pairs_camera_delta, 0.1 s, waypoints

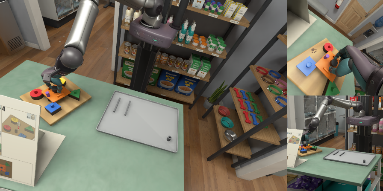R -418 -34 680, -21 67 72, -93 -37 8, 19, tips 18 24 125, 15 71 125, 7 45 69, -10 42 62, -22 40 55. Base. Camera 633, 21 -66 -72

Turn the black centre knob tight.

position x=+0 y=+0 z=+1 rotation rx=+0.0 ry=+0.1 rz=+0.0 grip=-8 thumb thumb_x=-19 thumb_y=+6 thumb_z=+0 index index_x=+18 index_y=-6 index_z=+0 middle middle_x=+0 middle_y=+0 middle_z=+0 ring ring_x=+0 ring_y=+0 ring_z=+0 little little_x=+0 little_y=+0 little_z=-1 | base forward=+0 left=+1 turn_left=+0.0
